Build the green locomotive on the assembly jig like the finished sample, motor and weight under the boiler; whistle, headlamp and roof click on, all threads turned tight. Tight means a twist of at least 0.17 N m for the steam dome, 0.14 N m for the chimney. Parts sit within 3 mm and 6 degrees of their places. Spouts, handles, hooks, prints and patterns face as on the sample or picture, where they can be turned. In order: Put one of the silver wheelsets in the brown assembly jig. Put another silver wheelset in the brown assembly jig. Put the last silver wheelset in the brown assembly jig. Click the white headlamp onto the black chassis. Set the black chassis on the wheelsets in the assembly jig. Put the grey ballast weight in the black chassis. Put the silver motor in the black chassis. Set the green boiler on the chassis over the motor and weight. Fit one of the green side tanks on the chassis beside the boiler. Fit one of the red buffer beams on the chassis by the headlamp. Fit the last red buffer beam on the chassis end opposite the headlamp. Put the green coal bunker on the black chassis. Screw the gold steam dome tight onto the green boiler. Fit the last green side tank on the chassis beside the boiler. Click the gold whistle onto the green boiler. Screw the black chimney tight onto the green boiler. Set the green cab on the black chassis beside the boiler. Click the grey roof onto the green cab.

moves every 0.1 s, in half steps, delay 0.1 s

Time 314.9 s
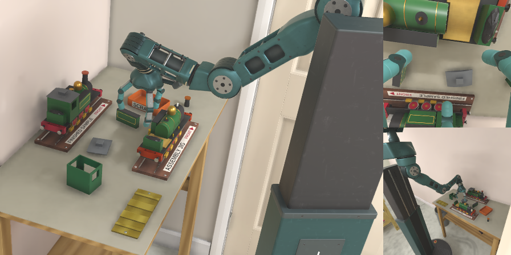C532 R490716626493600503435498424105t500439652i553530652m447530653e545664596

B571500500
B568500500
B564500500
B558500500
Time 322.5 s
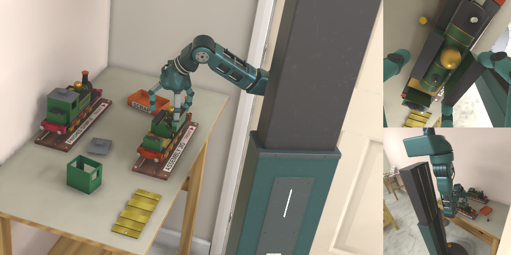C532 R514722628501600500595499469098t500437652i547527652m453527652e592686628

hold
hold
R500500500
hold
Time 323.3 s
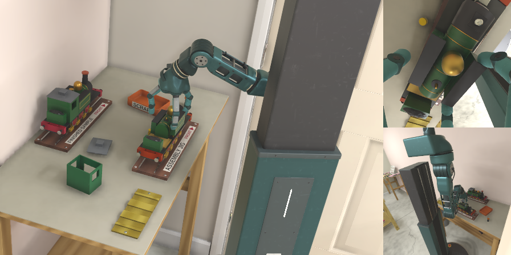C532 R513724629501600500595499469098t500437652i547527652m453527652e592686628

R500510500
R500510500
R500510500
R501512502
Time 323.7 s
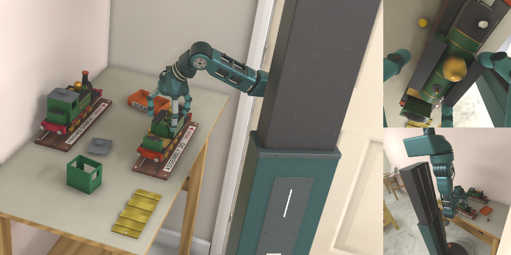C532 R513726629501600500595499469098t500437652i547527652m453527652e593686628

R501512502
R501510502
R500508500
hold
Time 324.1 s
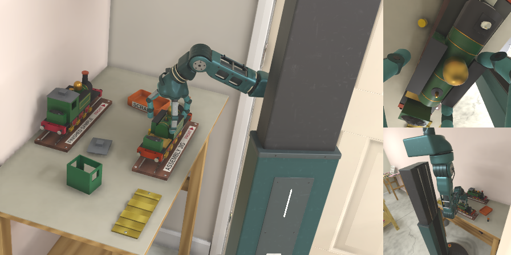C532 R513727629501600500595499468098t500437652i547527652m453527652e593686628

hold
Rt500498500i510506500m488507500
Ri516509499m484509499
Ri519511497m480511497
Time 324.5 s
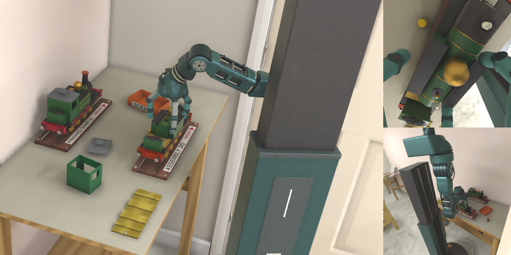C532 R513728629501600500595499468116t500435652i558533652m442534652e593686628

Ri509505499m490506498
Ri498499500m501500500
Ri493496502m506497502
R500500500m506497502
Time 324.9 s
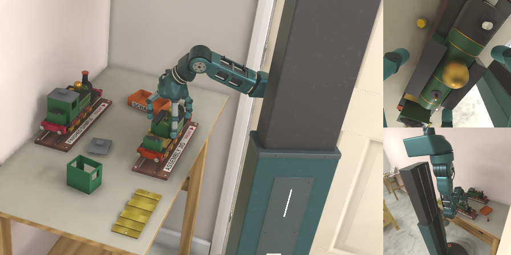C532 R513728629501600500595499469121t500435652i560535652m438536651e593686628

hold
hold
hold
hold
R500484500t500502500i496498500m504498500
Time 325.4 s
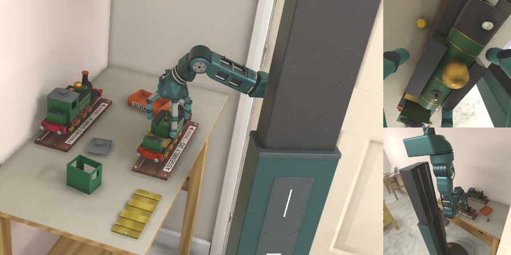C532 R513728629501600500595499469116t500435652i557533653m441534653e593686628

R498468501502498499500t500508500i491495500m509495500
R495450504507496496500t500509500i490494500m510494500
R489438506511494494500t500508500i490494500m510494500
R480422511509494492500t500505500i490494500m510494500
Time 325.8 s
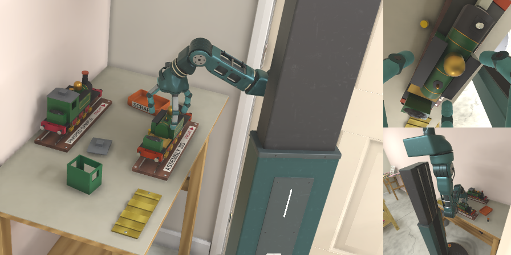C532 R512719630503600505596499471094t500444652i547527653m452528653e588686628

R470418517504498492500t500505500i490494500m510494500
R450446533487506487500t500506500i490494500m510494500
R433488547469512484500t500507500i489494500m510494500
R437540552465514482500t500511500i489494500m511494500
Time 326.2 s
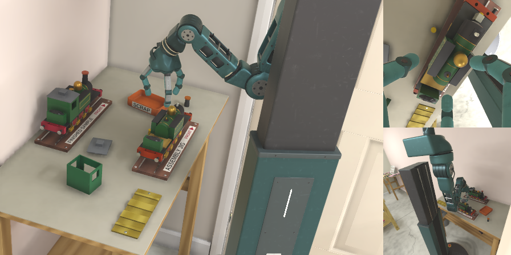C532 R503708635511599496594488469071t500451653i535520653m463521653e570683629

R453576544472512484500t500512500i489494500m511494500
R474592529488508489500t500512500i489494500m511494500
R491590515505502493500t500512500i489494500m511494500
R502582506516494497500t500512500i495497500m510494500
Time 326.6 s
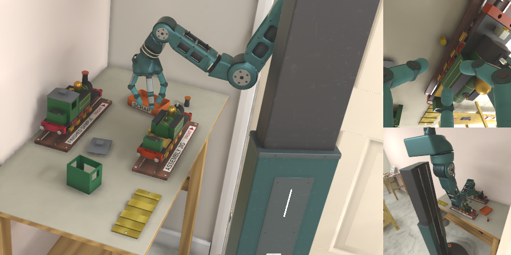C532 R496725642520597484591476465041t500466653i522513653m476514653e564681633

R504572502520492499500t500512500i495497500m505497500
R503560500514494501500t500502500i496498499m503498499
R501550502t500505498i490494496m509495496
R501536502t500505500i499500500m501499500
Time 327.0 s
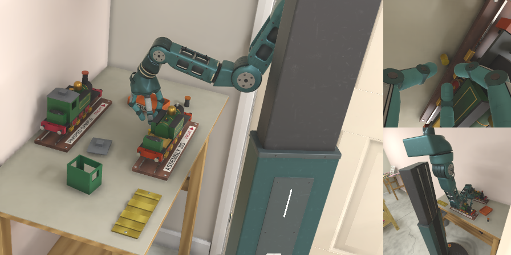C532 R497738643521598494592478467024t500475652i515509652m484509652e566682632

R501524502t500505498i496498498m504498498
R500512500t500499501i504502502m497502502
Rt500501501i503502501
R499500498t500501501
